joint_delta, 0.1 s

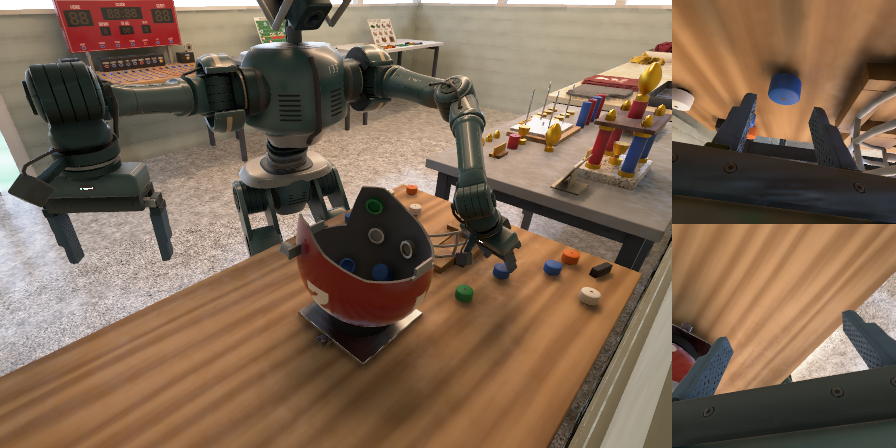R joints 105 61 -92 68 -88 103 -148, 503 -474 258, -1 -1 -100, -42 -91 1, 110. L joints 92 8 -127 51 -91 86 -45, 590 226 57, 0 57 -82, -100 -2 -2, 54. Torso joints 320. Base. Camera 1020 -420 556, -75 41 -51, 48 88 0

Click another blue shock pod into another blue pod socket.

R504500496499502500499500 L474517523496464496497500 T499 B500500500
